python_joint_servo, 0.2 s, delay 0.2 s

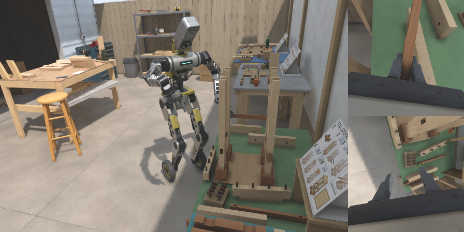R joints 83 36 -56 35 -97 91 -140, 623 -361 543, 21 35 -91, 65 65 40, 59. L joints -43 46 -23 91 117 42 -50, 184 440 150, 66 37 -65, 46 -89 -4, 19. Torso joints 398. Base. Camera 1822 -1001 1107, -82 41 -40, 47 88 -7
right.servo_j([1.453, 0.633, -0.973, 0.606, -1.690, 1.594, -2.440])
right.gripper.move(0.059)
left.servo_j([-0.757, 0.802, -0.405, 1.590, 2.036, 0.725, -0.880])
left.gripper.move(0.019)
torso.move(0.398)
base.move(0.000, 0.000, 0.000)

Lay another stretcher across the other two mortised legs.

left.servo_j([-0.888, 1.018, -0.396, 1.877, 2.119, 0.714, -1.051])
left.gripper.move(0.000)
